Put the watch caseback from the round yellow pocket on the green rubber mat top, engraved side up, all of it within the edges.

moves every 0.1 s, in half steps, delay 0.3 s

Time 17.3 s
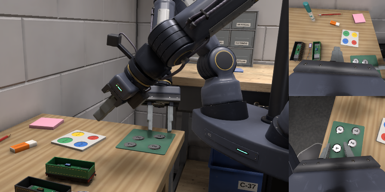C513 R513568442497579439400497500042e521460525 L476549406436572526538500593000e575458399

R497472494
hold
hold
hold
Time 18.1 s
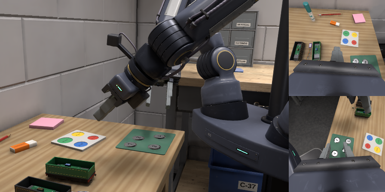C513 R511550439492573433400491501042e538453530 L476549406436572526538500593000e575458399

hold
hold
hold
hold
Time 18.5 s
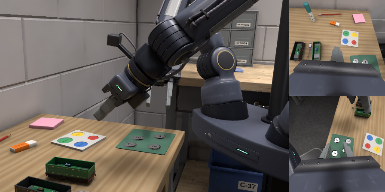C513 R511551439492573433400491501042e538453530 L476549406436572526538500593000e575458399

hold
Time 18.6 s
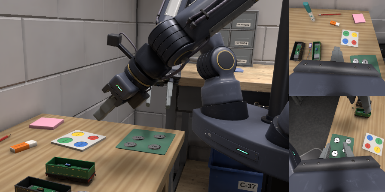C513 R511551439492573433400491501042e538453530 L476549406436572526538500593000e575458399

hold
hold
hold
hold
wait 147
done
